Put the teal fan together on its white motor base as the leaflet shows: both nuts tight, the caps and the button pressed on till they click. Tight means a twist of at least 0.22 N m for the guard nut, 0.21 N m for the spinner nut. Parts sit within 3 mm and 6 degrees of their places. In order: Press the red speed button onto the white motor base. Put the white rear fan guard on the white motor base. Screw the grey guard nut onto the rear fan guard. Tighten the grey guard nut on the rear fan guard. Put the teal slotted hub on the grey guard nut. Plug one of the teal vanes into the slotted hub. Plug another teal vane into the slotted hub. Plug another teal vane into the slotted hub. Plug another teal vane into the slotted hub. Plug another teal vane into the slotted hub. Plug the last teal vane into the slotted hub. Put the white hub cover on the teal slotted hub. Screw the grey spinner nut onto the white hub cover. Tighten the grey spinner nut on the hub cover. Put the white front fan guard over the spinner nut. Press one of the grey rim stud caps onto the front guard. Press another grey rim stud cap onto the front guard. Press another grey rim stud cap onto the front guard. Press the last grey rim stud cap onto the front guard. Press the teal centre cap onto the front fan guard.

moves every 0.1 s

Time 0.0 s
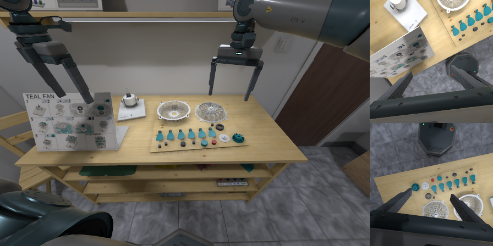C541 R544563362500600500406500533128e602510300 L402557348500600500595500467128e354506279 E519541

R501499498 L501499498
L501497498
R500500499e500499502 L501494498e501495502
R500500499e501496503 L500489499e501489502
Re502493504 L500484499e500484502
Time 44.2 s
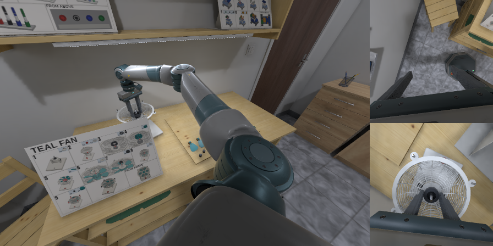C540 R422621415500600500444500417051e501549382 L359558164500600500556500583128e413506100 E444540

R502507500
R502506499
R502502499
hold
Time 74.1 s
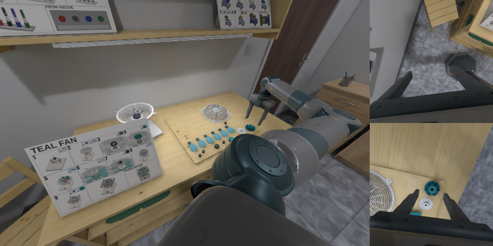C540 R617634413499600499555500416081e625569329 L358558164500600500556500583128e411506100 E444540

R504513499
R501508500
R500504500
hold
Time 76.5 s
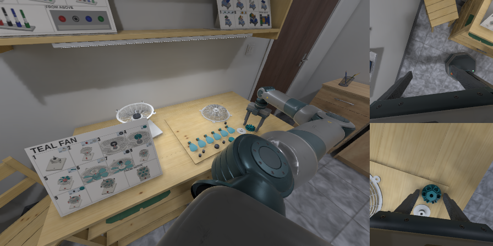C540 R618648412500600500563500422079e624573329 L358558164500600500556500583128e411506100 E444540

R500499499500500500460
R500499499500500500490
R500498499500500500490
R500493499500500500490
R499486499
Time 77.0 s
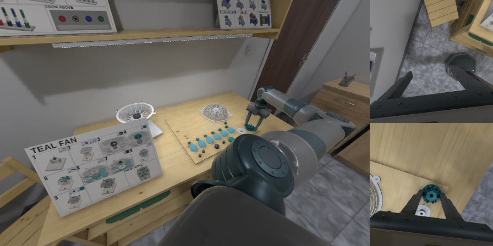C540 R618648412500600499563499422060e624573329 L358558164500600500556500583128e411506100 E444540

R494475499
R486467500e501491501
R470465500500501500500e499493504
R455467500500502500500
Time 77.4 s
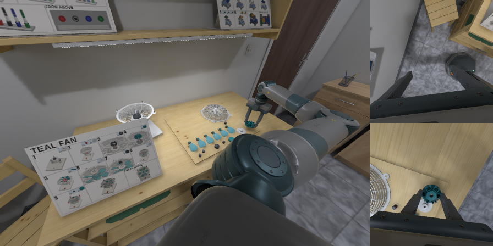C540 R614638412500600500563500422060e625570329 L358558164500600500556500583128e411506100 E444540

R438473500500503500500
R427479500500504500500e490496519
R421483500500505500500e486496525
R419484500500505501500e482497530
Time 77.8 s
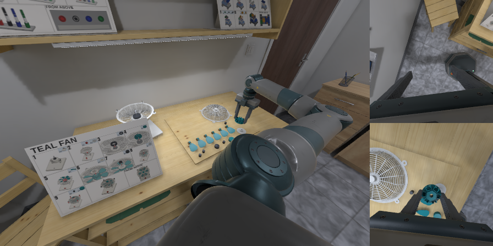C540 R591630413501600500559500419060e622568334 L358558164500600500556500583128e411506100 E444540

R418484500499505501500e479495533
R418484500499505501500e475492537
R417484500500505501500e471489540
R417484500500506501500e468487541
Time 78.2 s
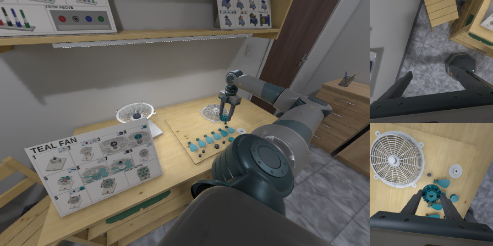C540 R567626413501600500555499416060e614566346 L358558164500600500556500583128e411506100 E444540

R418484500500506501500e464486542
R418484500500505501500e458484544
R419484500500505500500e455482543
R418484500500505501500
